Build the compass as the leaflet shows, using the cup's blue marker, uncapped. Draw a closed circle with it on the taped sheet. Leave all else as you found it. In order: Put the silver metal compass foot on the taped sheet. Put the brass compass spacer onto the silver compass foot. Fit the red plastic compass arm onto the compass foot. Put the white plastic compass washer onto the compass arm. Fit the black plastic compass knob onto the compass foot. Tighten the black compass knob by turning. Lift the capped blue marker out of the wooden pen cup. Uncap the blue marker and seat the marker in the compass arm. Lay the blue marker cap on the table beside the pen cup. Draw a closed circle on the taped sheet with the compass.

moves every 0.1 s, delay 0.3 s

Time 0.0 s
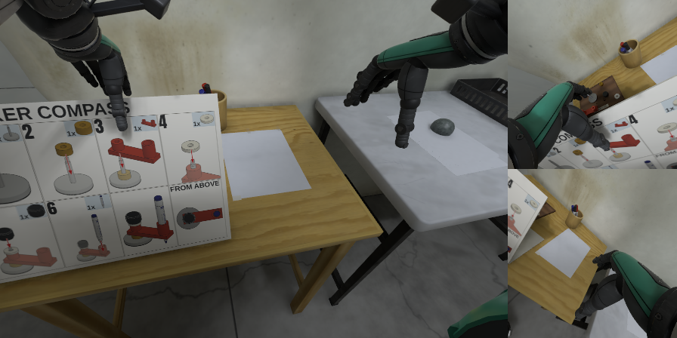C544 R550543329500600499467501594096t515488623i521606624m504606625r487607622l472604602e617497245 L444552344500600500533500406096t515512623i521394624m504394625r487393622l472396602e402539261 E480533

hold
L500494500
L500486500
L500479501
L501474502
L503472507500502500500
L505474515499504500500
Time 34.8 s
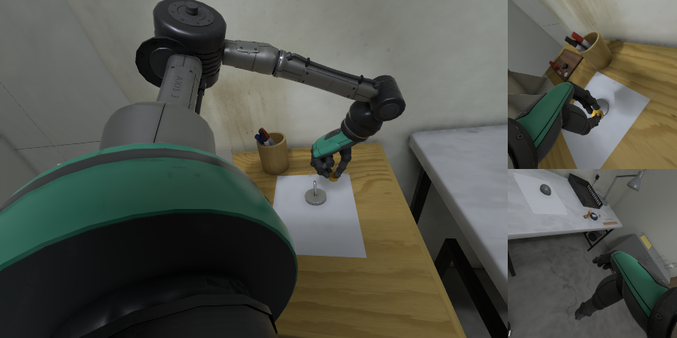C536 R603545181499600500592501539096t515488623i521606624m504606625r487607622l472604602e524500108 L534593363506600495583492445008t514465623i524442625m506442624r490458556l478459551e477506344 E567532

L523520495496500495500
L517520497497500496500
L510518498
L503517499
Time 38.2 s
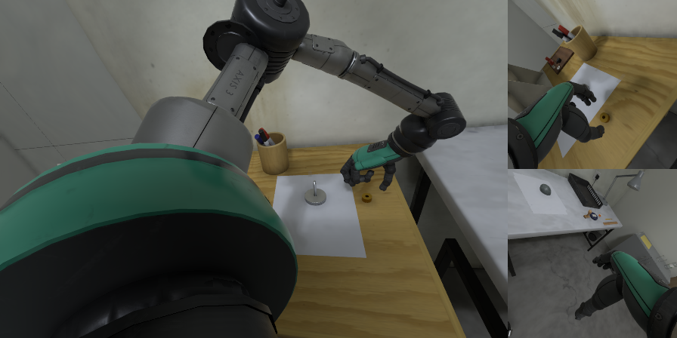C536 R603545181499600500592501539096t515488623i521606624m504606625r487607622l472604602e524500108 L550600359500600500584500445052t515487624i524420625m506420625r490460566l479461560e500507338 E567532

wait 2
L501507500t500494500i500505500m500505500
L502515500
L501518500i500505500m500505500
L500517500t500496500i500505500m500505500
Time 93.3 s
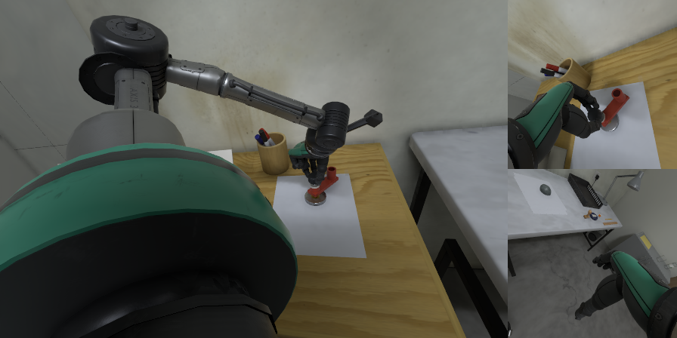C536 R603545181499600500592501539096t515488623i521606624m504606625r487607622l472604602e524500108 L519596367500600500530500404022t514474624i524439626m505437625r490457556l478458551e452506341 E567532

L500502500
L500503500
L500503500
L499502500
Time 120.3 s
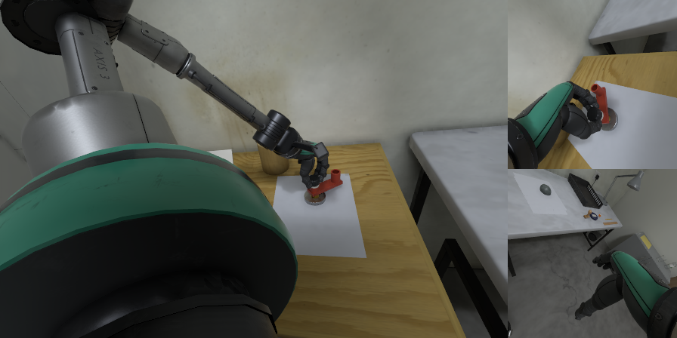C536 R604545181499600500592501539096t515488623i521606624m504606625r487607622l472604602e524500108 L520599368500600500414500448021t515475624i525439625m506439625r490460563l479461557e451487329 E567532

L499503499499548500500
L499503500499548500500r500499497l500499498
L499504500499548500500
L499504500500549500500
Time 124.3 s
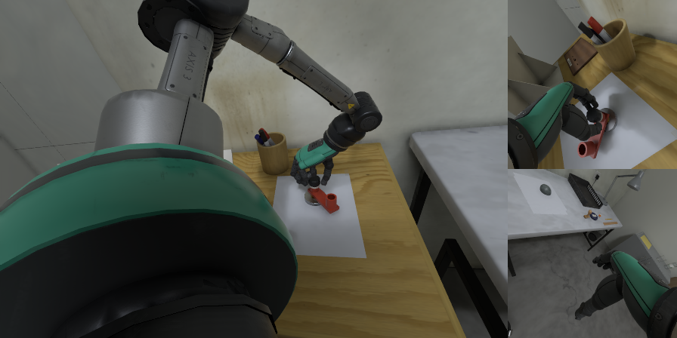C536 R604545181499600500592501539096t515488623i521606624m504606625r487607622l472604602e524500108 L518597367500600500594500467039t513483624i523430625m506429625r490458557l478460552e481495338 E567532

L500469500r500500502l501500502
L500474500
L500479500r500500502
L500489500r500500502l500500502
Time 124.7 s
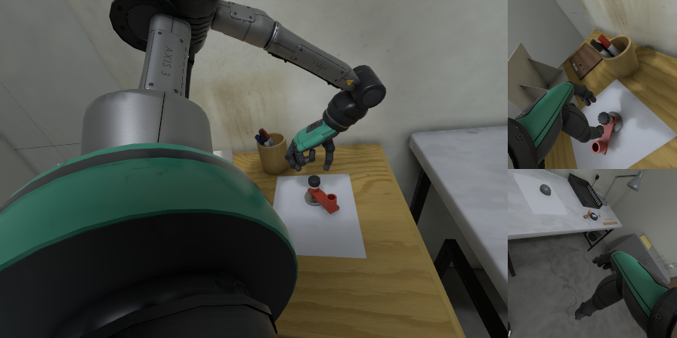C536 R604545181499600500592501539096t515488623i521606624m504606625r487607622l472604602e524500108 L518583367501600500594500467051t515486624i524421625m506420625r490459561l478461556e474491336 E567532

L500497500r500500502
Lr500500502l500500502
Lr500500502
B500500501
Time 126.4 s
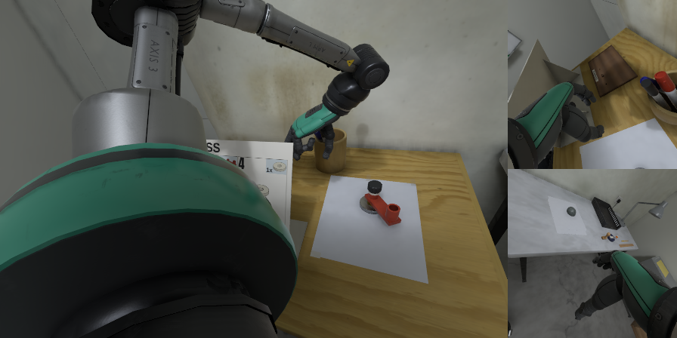C536 R604545181499600500592501539096t515488623i521606624m504606625r487607622l472604602e524500108 L518578367500600500594500467051t515486624i524421625m506420625r490459566l478461560e472489335 E567532

L501477509503511498500t500495500i500505500m500507500
L502469512505516496500m500510500
L503466515506520496500t500495500i500505500m500504500
L503469517507521496500t500496500i500505500m500504500
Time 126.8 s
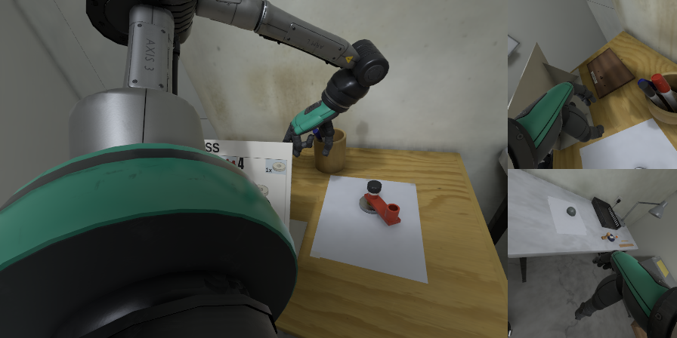C536 R604545181499600500592501539096t515488623i521606624m504606625r487607622l472604602e524500108 L519573369502600502592499460047t515484624i524422625m506422625r490459566l478461560e469487333 E567532

L503475518507522496500t500496500i500505500
L503483519507522495500t500496500i500503500
L502490519507522495500
L502498518507522495500t501488498i500505499m500506499r500500498l500500498
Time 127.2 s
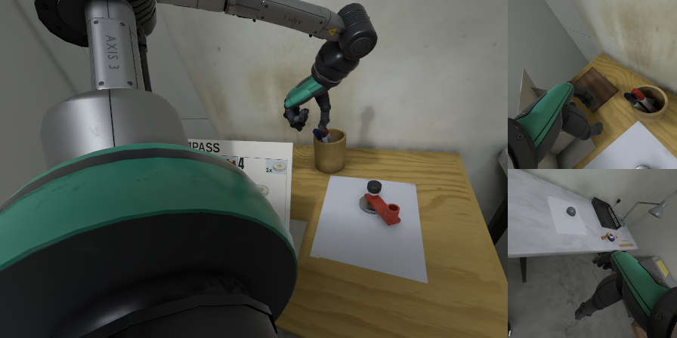C536 R604545181499600500592501539096t515488623i521606624m504606625r487607622l472604602e524500108 L521560377511599510575499433035t515479624i524429625m506429625r490459566l478461560e458484329 E567532

L503504518507522495500t500499500i500501500m500501500r500501500l501500500
L503511519507522495500i500499500m500499500
L502518519507522495500m500497501r500500501l500500501
L502524517507520496500
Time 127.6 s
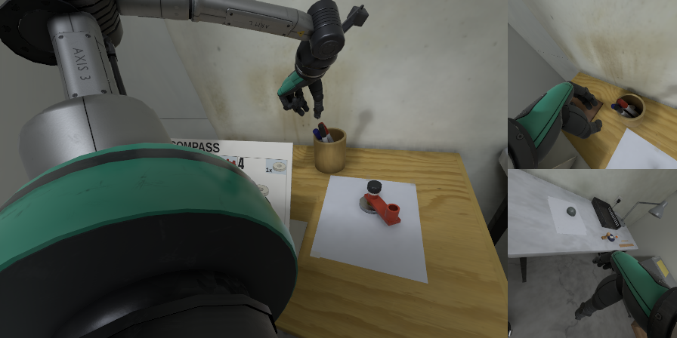C536 R604545181499600500592501539096t515488623i521606624m504606625r487607622l472604602e524500108 L522558385522596514548502413023t515471623i524433625m506433624r490460565l479461559e447487327 E567532

L502525515506517496500
L501522512504513496500
L500517509503510497500
L500509505
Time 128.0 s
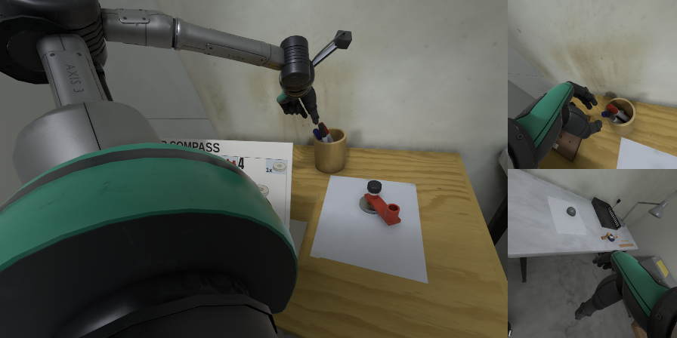C536 R604545181499600500592501539096t515488623i521606624m504606625r487607622l472604602e524500108 L524567393533593515520509402031t515476624i524430625m506430625r490460566l478461560e442491328 E567532

hold
L500500499500500500500
hold
hold
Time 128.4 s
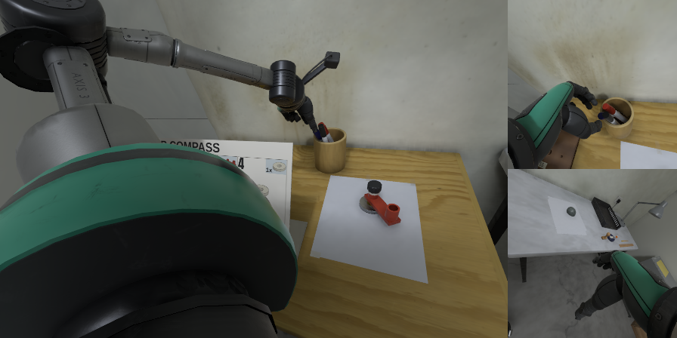C536 R604545181499600500592501539096t515488623i521606624m504606625r487607622l472604602e524500108 L524572395536592514512511401031t515476624i524430625m506430625r490460566l478461560e441494329 E567532

hold
L500501501501501499500
L500503501502502498500
L500504500501502498500
L501504500501502498500
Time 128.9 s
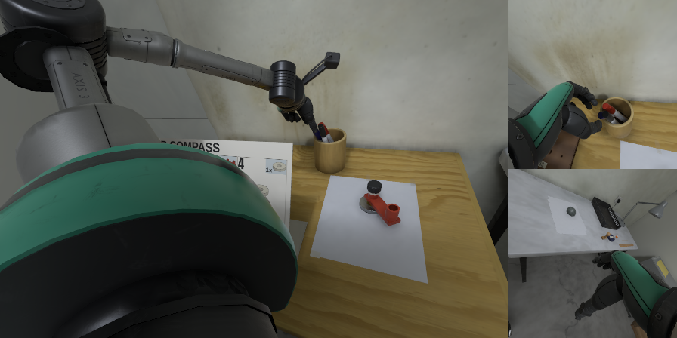C536 R604545181499600500592501539096t515488623i521606624m504606625r487607622l472604602e524500108 L524572395536592514511511401031t515476624i524430625m506430625r490460566l478461560e440494329 E567532

L501504501502503498500
L500504501502503498500
L500503501502502498500
L501504500501502498500
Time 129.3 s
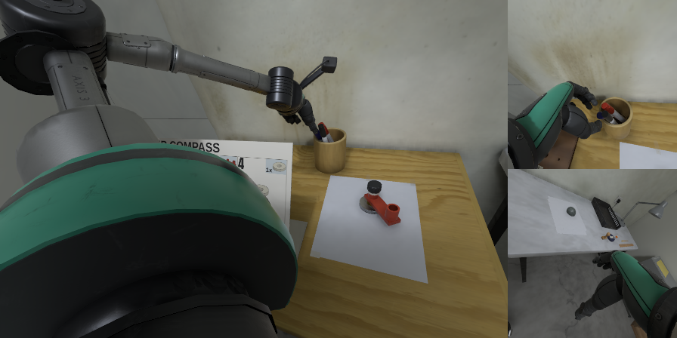C536 R604545181499600500592501539096t515488623i521606624m504606625r487607622l472604602e524500108 L525574395540591515508513401031t515476624i524430625m506430625r490460566l478461560e439495330 E567532

L503507501501502499500
L504510502
L505511502
L505511502
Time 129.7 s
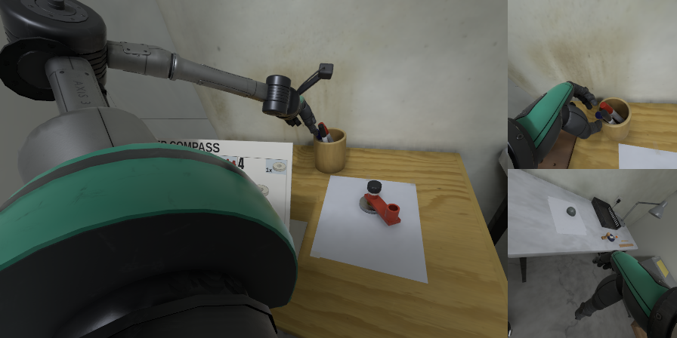C536 R604545181499600500592501539096t515488623i521606624m504606625r487607622l472604602e524500108 L525576396543589515505515401031t515476624i524430625m506430625r490460566l478461560e438498331 E567532

L505510502
L504509501
L502505501
hold
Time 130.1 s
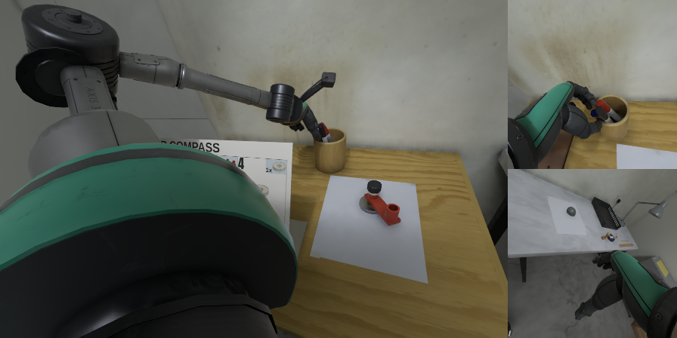C536 R604545181499600500592501539096t515488623i521606624m504606625r487607622l472604602e524500108 L527580396543589516504515401031t515476624i524430625m506430625r490460566l478461560e440502334 E567532

hold
hold
hold
hold
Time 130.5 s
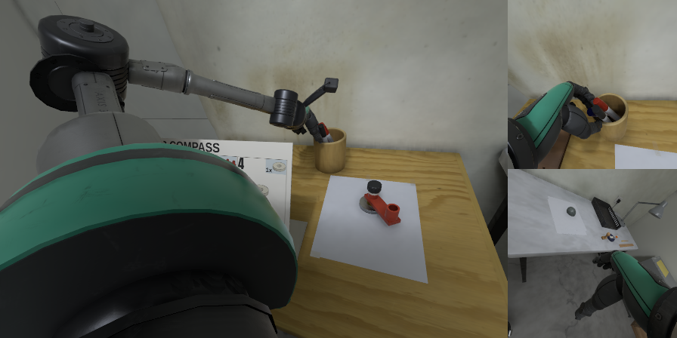C536 R604545181499600500592501539096t515488623i521606624m504606625r487607622l472604602e524500108 L528582397543589516504515401031t515476624i524430625m506430625r490460566l478461560e440503335 E567532

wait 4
Rt505503501i500503499
Rt534524502i501513494m500508499r500503499
Rt557554489i503522488m500522494r499512496l498504497
Rt554580469i505532477m500535486r497525488l494507495
Rt517589453i505526479m500532484r496528483l491513489
Rt486568461i503516485m501522486l490516486
Ri501505494m501513489r498510492l493511489
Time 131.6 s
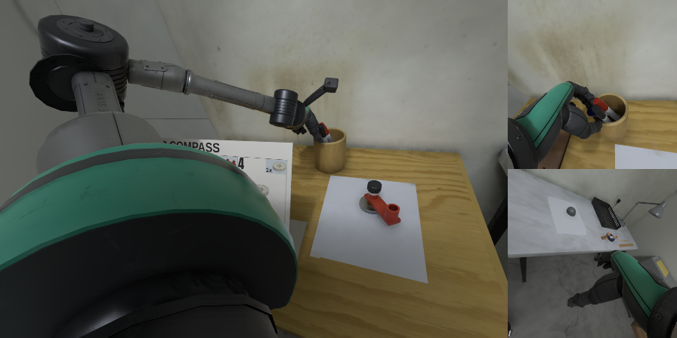C536 R604545181499600500592501539085t561521621i523621617m504621622r487614619l471605602e524500108 L528582397543589516504515401031t515476624i524430625m506430625r490460566l478461560e440503335 E567532

Rt488511493i500499500m500506494l496508492
Rt497502500i499484509m500493505r500498502l499501498
Rt502497502i498462511m500467516r501480511l501493505
Rt504495504i497450503m500446511r503457511l504473510
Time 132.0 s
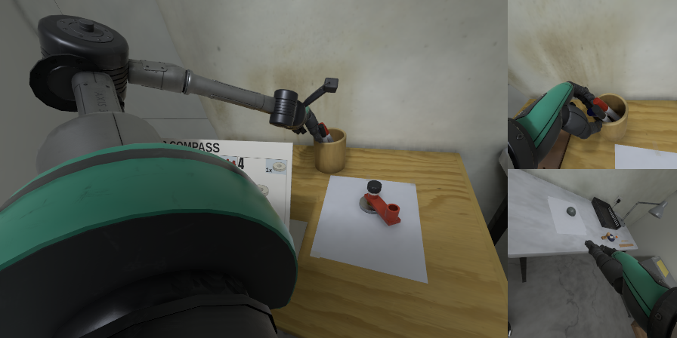C536 R604545181499600500592501539029t561601576i526639602m505651605r483639603l461618591e524500108 L528582397543589516504515401031t515476624i524430625m506430625r490460566l478461560e440503335 E567532

Rt504495503i498461495m500449501r503447500l506458503
Rm500467494r502460492l506460493
Ri500493496
Ri500496497m500493497
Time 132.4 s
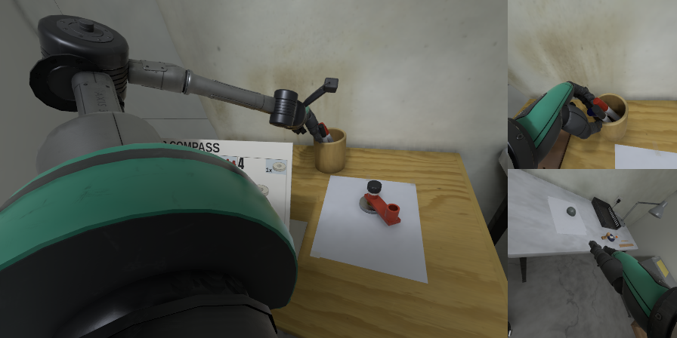C536 R604545181499600500592501539000t562598578i524594612m504608619r485608616l464601602e524500108 L528582397543589516504515401031t515476624i524430625m506430625r490460566l478461560e440503335 E567532

Rl500498498
Lt500495500i500504500m500505500
hold
Lt500495500i500504500m500505500
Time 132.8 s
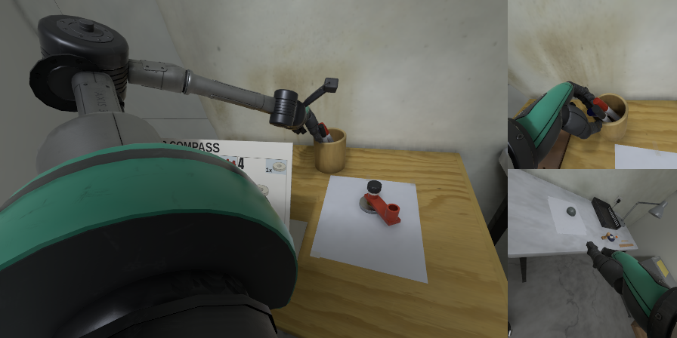C536 R604545181499600500592501539000t564596579i523581606m505585612r486579606l468570591e524500108 L528582397543589516504515401031t515476624i524430625m506430625r490460566l478461560e440503335 E567532

Lt500496500i500504500m500505500
Lt500496500i500504500m500505500
Lt500496500i500504500m500505500
R498499505502497499500 Lt500496500i500504500m500505500
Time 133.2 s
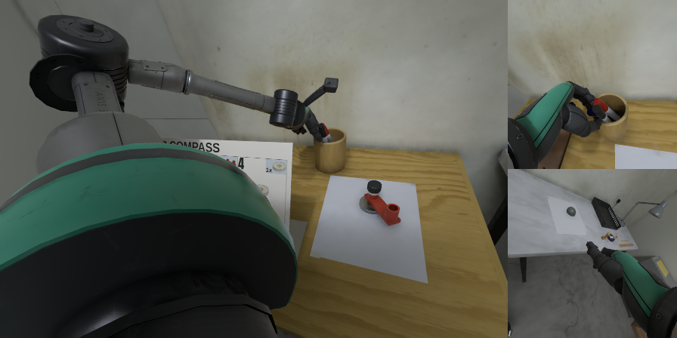C536 R604545181499600500592501539000t564596579i523580605m504584611r486579606l468569591e524500108 L528582397543589516504515401021t515471624i524434625m506435625r490460566l478461560e440503335 E567532

R495498514504491498500 Lt500501500i500504500m500506500
R493497523507486497500 L499497499t500497499i500501500m500502499
R491497530509482496500 L497493497t501490497i499502499m500503498r500500498l501500498
R490496534511479496500 L495489496t501483495i499504498m499504497r500500497
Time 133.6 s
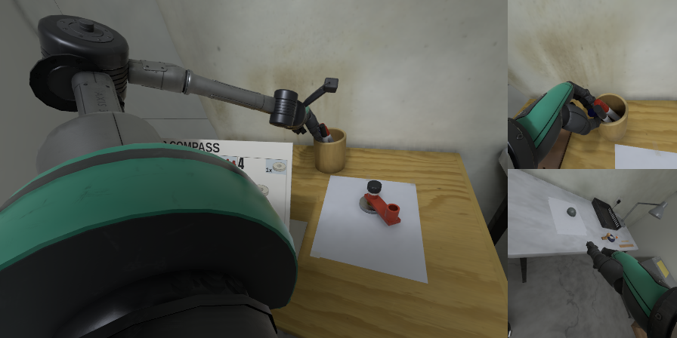C536 R603545183500600502591499542000t564596579i523580605m504584611r486579606l468569591e525502107 L528582397543589516504515401014t515468625i524438625m506441626r490460566l478461560e440503335 E567532

R489496536512478496500 L494488496t501484495i499506498m499506497l501500497
R488497537512478496500 L493485495i499509497m499508496r500500497
R488498536512477495500 L492480493t501488496r500500497l501500497
R487498535512477495500 L489473491
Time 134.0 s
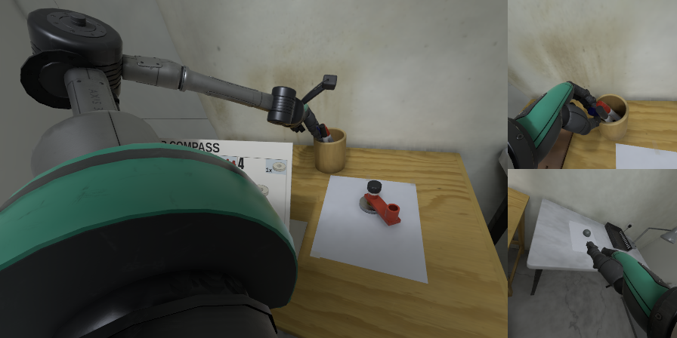C536 R599543197503599516575487565000t564596579i523580605m504584611r486579606l468569591e531511105 L527579396543589516505516401011t515465624i524438625m506441625r490460564l479461558e439499332 E567532

R485500533512478496500 L485467489r500500497l500500498
R483502532512478496500 L483462487m500506497l500500498e487475467
R482502532512477495500 L482461486r500500497l500500498e479487468
R482503532512477495500 L482461487e472500470
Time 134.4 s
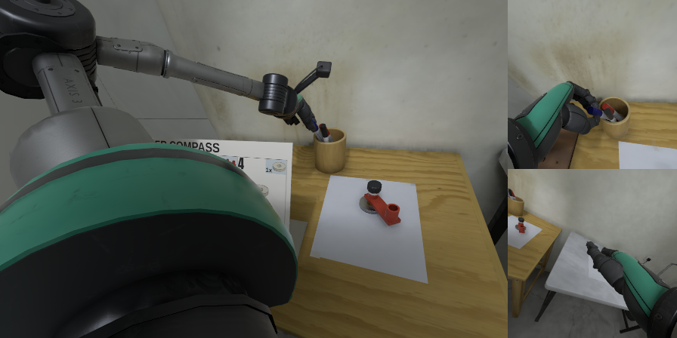C536 R594542213502594534548469582000t564596579i523580605m504584611r486579606l468569591e541521106 L522569392543589516504516401009t515464624i524438625m506443625r491460561l480461555e435490323 E567532

R482503532512478496500 L482462487r499499498l500499498e470509474
R481504531512478496500 L490468482495502502500e474516484
R480505530512477495500 L504478472488505505500e483523503
R479506530512477495500 L516488464481507508500i498509497m500506498r500498499l500499499e493530522
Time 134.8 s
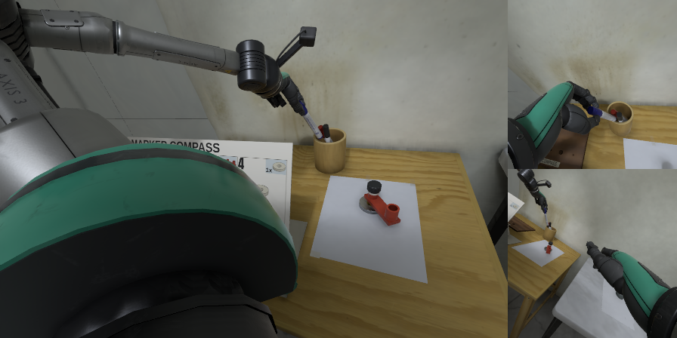C536 R586543228493587549516452586000t564596579i523580605m504584611r486579606l468569591e553533111 L515552387543589516505516401009t515464624i524438625m506443625r491460558l479461553e424488310 E567532

R479507530512478495500 L522493460478509510500e505526532
R478508530512478495500 L523496459477510510500e516516533
R477508529511477495500 L523498458477509510500
R476508528511477496500 L524501458477509510500
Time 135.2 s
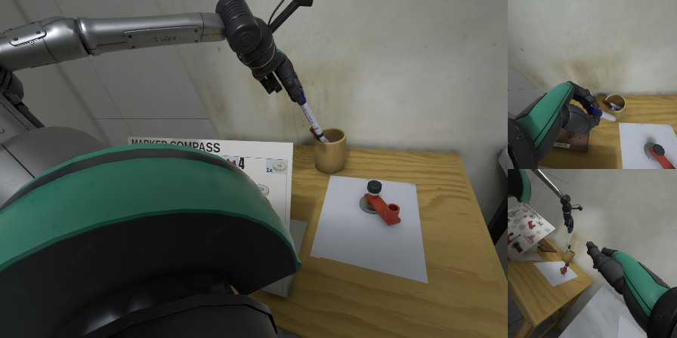C536 R576545241480578560484437576000t564596579i523580605m504584611r486579606l468569591e565548122 L516544373536593496497497400009t515464624i524438625m506443625r490459557l478459551e421499316 E567532

R476508528512478496500 L524504458476509510500
R474510528512478495500 L524506459476509510500
R471511527511478495500 L523508459477509510500e538510528
R470512525511478495500 L523510458477509510500e538502521
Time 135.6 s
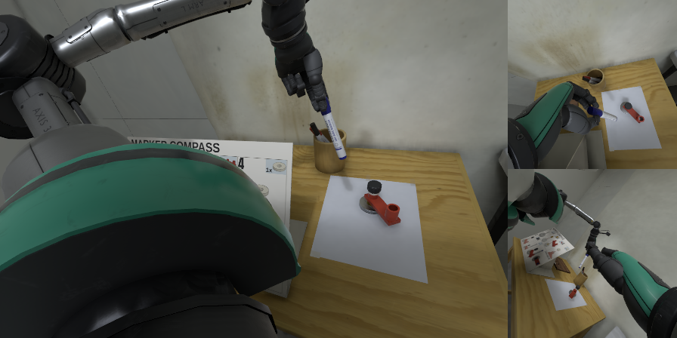C536 R565549254464569563456428554000t564596579i523580605m504584611r486579606l468569591e573564142 L526543353519590461487463408009t515465624i524438625m506443625r490458556l478459551e432502329 E567532

R469513524512478495500 L523511457476508510500e540496516
R470513523511478496500 L523512457476508510500e541489510
R473512521510480496500 L523515458477508510500e543485505
R477510518508484496500 L523517460478507509500
